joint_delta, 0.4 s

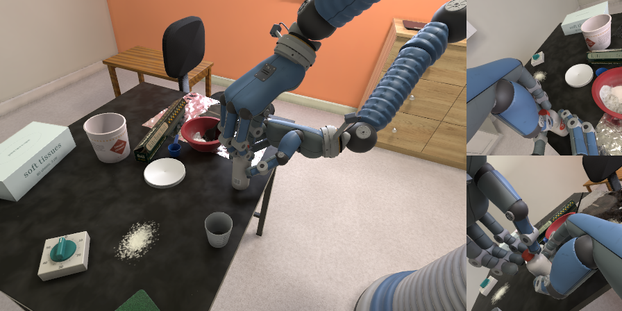R joints 70 10 61 74 -24 49 20, 819 139 80, 44 82 -36, 88 -47 1, 42, tips 26 41 198, 37 109 200, 7 109 199, -22 104 194. L joints 109 -11 21 64 114 60 -58, 829 143 151, 0 0 -100, -47 -88 0, 16, tips 27 -54 197, 37 -94 199, 7 -97 199, -22 -91 194. Torso joints 304. Camera 626 638 551, 32 -70 -64, -89 -46 5

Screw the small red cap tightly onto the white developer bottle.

R500500500501501500500485t503528492i500481495m500492497r500501500 L501501499509492488497485t500492498i500503499m500503499
